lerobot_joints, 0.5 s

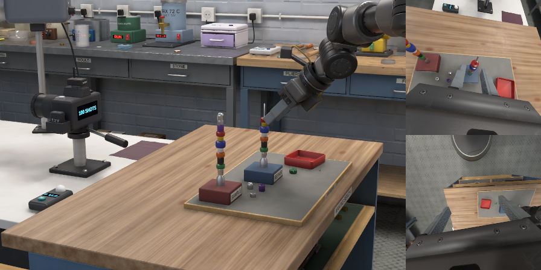R joints 161 1 -141 102 -26 60 -166, 450 -82 386, 0 0 -100, 0 100 0, 110. L joints 103 25 -110 93 -45 -22 -45, 709 125 166, 67 -23 -71, -33 -94 0, 33. Torso joints 755. Camera 486 1609 517, 25 -94 -25, -97 -25 -1
{"right_j1.pos": 160.6, "right_j2.pos": 0.7, "right_j3.pos": -141.1, "right_j4.pos": 102.2, "right_j5.pos": -26.0, "right_j6.pos": 60.4, "right_j7.pos": -165.9, "right_grip.pos": 100, "left_j1.pos": 103.4, "left_j2.pos": 25.3, "left_j3.pos": -110.1, "left_j4.pos": 93.2, "left_j5.pos": -44.5, "left_j6.pos": -22.2, "left_j7.pos": -45.2, "left_grip.pos": 30, "t1.pos": 754.7}

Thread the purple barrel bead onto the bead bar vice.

{"right_j1.pos": 160.7, "right_j2.pos": 0.7, "right_j3.pos": -141.0, "right_j4.pos": 102.4, "right_j5.pos": -26.0, "right_j6.pos": 60.2, "right_j7.pos": -165.7, "right_grip.pos": 100, "left_j1.pos": 95.2, "left_j2.pos": 31.8, "left_j3.pos": -115.4, "left_j4.pos": 90.5, "left_j5.pos": -31.0, "left_j6.pos": -23.4, "left_j7.pos": -57.1, "left_grip.pos": 24, "t1.pos": 755.7}
